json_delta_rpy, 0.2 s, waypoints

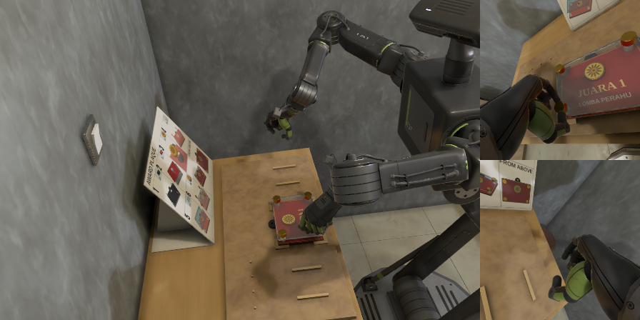R 442 -303 129, 1 0 -100, 64 -77 1, 21, tips 17 22 106, 17 72 108, 7 43 74, -10 41 65, -21 39 60. L 385 76 45, 0 0 -100, -95 -31 0, 9, tips 18 -30 106, 18 -63 108, 7 -45 63, -10 -43 56, -22 -42 51. Base. Camera 550 970 992, 2 -80 -59, -99 6 -11

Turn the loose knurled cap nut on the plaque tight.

{"right": {"position": {"x": 0.1, "y": 0.2, "z": 0.1}, "thumb": {"thumb_x": 0.0, "thumb_y": 0.1, "thumb_z": 0.0}, "index": {"index_x": -0.1, "index_y": 0.0, "index_z": -0.1}, "middle": {"middle_x": 0.0, "middle_y": 0.5, "middle_z": -0.5}, "ring": {"ring_x": 0.0, "ring_y": 0.0, "ring_z": 0.2}, "little": {"little_x": 0.3, "little_y": 0.0, "little_z": 0.0}}, "left": {"position": {"x": 1.6, "y": 0.4, "z": -0.8}, "rotation": {"roll": 0.0, "pitch": 0.3, "yaw": -12.5}, "grip": 0.00, "thumb": {"thumb_x": -0.4, "thumb_y": -3.7, "thumb_z": -1.6}, "index": {"index_x": 1.0, "index_y": 6.7, "index_z": -2.9}, "middle": {"middle_x": 0.0, "middle_y": -0.1, "middle_z": 0.0}, "ring": {"ring_x": -0.3, "ring_y": 0.5, "ring_z": 0.2}, "little": {"little_x": 0.5, "little_y": 0.5, "little_z": 0.3}}, "base": {"forward": 0.0, "left": -0.2, "turn_left": 0.0}}
